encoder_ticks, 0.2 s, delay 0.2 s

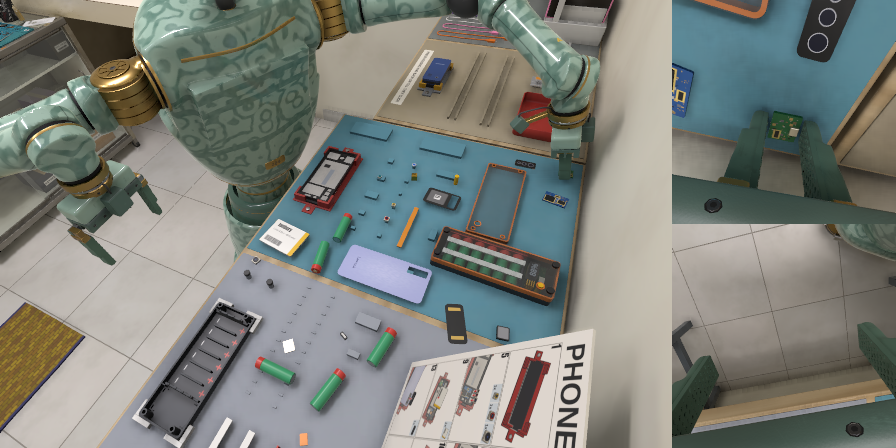R joints 102 90 -66 138 153 -130 67, 342 -359 100, 0 1 -100, -50 87 1, 110. L joints 120 44 -120 64 117 -79 73, 681 434 15, 24 16 -96, -53 85 1, 26. Torso joints 197. Base. Camera 926 -267 610, -56 31 -77, 57 81 -9
3209,3071,1295,3615,3791,566,2811,110,3412,2554,678,2772,3381,1152,2877,26,197,0,0,2048

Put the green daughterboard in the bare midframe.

3209,3071,1295,3615,3792,565,2812,110,3411,2554,678,2772,3381,1153,2879,21,197,0,0,2048
